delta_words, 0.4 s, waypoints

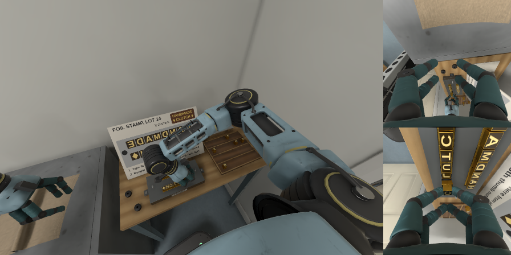R -11 531 244, 44 88 19, -39 0 92, 9, tips 18 -12 130, 19 13 131, -19 6 128, -19 -5 128. L -406 435 116, 29 96 6, -22 0 98, 33, tips 19 25 131, 19 -24 131, -19 -24 131, -19 24 131. Base. Head -28 45. Camera 1454, 0 71 71, 100 0 0

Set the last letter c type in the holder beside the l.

R down 5 tipleft 1 close 9t500517492i500472485m500483490r500518489 L right 0 close 1t500499500i500500500m500500500r500500500 B500500500
